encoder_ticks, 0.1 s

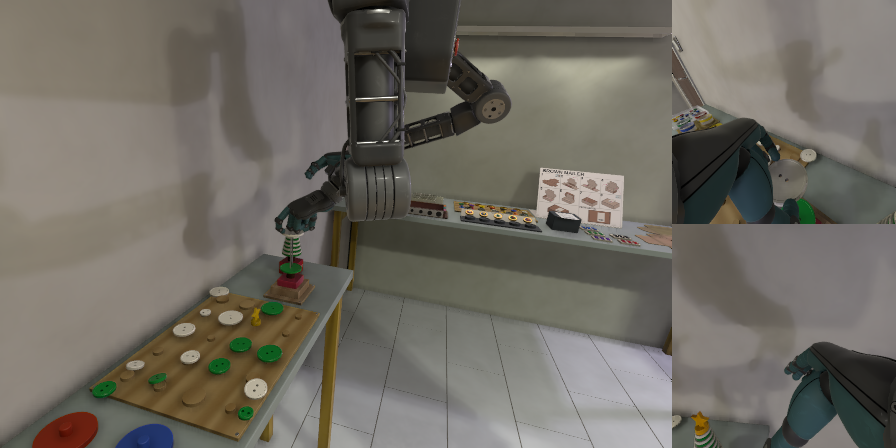R joints -65 22 20 129 93 -20 -32, 259 -304 266, 31 52 -79, 95 -20 24, 96, tips 15 -12 123, 21 106 124, 4 106 125, -13 107 122. L joints -9 6 -71 98 -53 -99 130, 249 -28 170, 36 -13 -92, -55 -83 -10, 34, tips 15 -14 111, 15 -80 111, 7 -45 63, -10 -43 56. Torso joints 768. Base. Camera -83 799 479, 24 -92 -30, -96 -27 7
1306,2296,2276,3521,3102,1819,1683,96,15,-12,123,21,106,124,4,106,125,-13,107,122,1945,2113,1242,3158,1445,919,3531,34,15,-14,111,15,-80,111,7,-45,63,-10,-43,56,768,0,0,2048

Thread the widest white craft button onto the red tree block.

1306,2296,2276,3521,3101,1819,1684,96,15,-12,123,21,106,124,4,106,125,-13,107,122,1945,2113,1243,3150,1446,925,3537,19,16,-25,110,17,-68,107,7,-45,63,-10,-43,56,768,0,0,2048
